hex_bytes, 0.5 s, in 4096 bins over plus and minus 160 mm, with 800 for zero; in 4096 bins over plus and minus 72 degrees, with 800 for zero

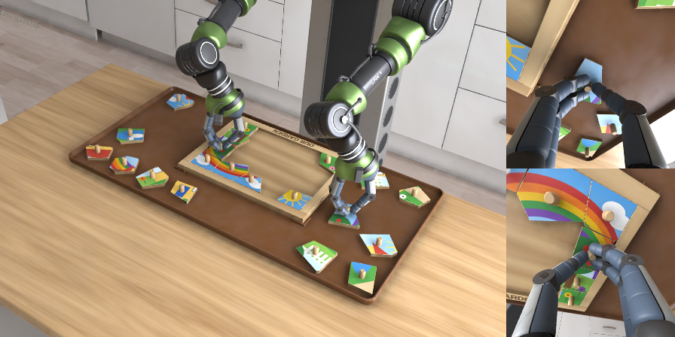R -41 922 1294, -7 100 0, -99 -7 8, 0, tips 0 -11 145, 12 7 147, -12 6 147. L 246 929 1079, 0 100 0, 100 0 -2, 2, tips 0 10 146, 12 -10 147, -12 -8 147. Base. Camera 963, 2 61 79, 100 -4 0

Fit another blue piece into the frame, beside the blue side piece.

7FF81A818800800800FFF80080080080080080080080080080A80060C800800800FFF8007BB7ED80083C7F9800800800800800800
